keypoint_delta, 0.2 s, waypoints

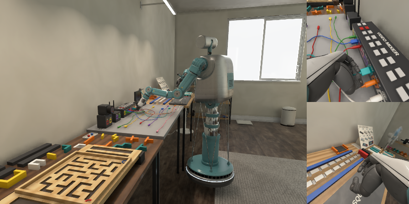R 273 248 2404, -43 90 -2, -6 0 100, 9, tips 18 30 106, 18 64 108, 6 43 74. L -163 406 1868, -48 75 46, 22 -40 89, 0, tips 15 -37 106, 20 -53 108, 7 -44 67. Base. Camera 436, 0 18 98, 100 0 0

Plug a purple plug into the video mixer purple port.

R499501500499499501499499501t500500500i500500500m500500499 L493498503495498500496498500t503488493i502513491m500500500 B500500500
